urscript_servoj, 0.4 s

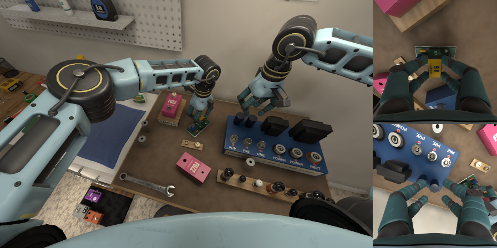R joints 111 66 -101 119 -79 93 140, 409 -254 192, 0 0 -100, -4 100 0, 29, tips 19 -23 131, 19 23 131, -19 22 131, -19 -22 131. L joints 95 -10 -109 59 -75 77 15, 482 -95 76, -1 1 -100, 64 -77 -2, 21, tips 19 18 130, 19 -19 131, -19 -19 130, -19 18 130. Torso joints 644. Base. Camera 125 -8 551, 56 -5 -83, -9 -100 0
servoj([1.9330, 1.1558, -1.7677, 2.0829, -1.3852, 1.6202, 2.4429]) # right
rq_move(189) # right
set_thumb([0.019, -0.023, 0.131]) # right
set_index([0.019, 0.023, 0.131]) # right
set_middle([-0.019, 0.022, 0.131]) # right
set_ring([-0.019, -0.022, 0.131]) # right
servoj([1.6568, -0.1690, -1.8972, 1.0275, -1.3134, 1.3403, 0.2704]) # left
rq_move(208) # left
set_thumb([0.019, 0.018, 0.130]) # left
set_index([0.019, -0.019, 0.131]) # left
set_middle([-0.019, -0.019, 0.130]) # left
set_ring([-0.019, 0.018, 0.130]) # left
set_torso([0.644])
set_base([0.000, 0.000, 0.0000])

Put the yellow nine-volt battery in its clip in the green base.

set_thumb([0.019, -0.022, 0.131]) # right
set_index([0.019, 0.022, 0.131]) # right
set_middle([-0.019, 0.021, 0.131]) # right
servoj([1.5803, -0.1967, -1.9383, 0.9721, -1.3455, 1.2898, 0.2454]) # left
rq_move(242) # left
set_thumb([0.019, 0.005, 0.126]) # left
set_index([0.019, 0.002, 0.122]) # left
set_middle([-0.019, 0.003, 0.122]) # left
set_ring([-0.019, -0.003, 0.122]) # left
